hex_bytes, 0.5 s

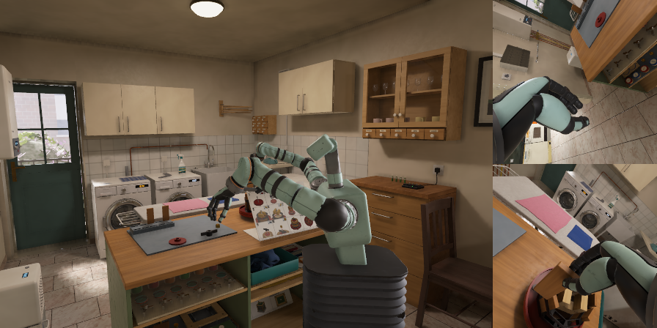R 26 306 1884, -11 99 -6, -48 0 88, 7, tips 13 31 104, 17 50 105, 3 50 105. L -102 302 959, -24 93 -27, 77 1 -64, 15, tips 13 -26 105, 17 -54 105, 4 -53 105. Base. Camera 1474, 0 12 99, 100 1 0

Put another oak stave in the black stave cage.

8187F27FD8017F9800FFF8008008008008008008008008007EC8048167FD806801D0880080080080080080080080080066D7076E3
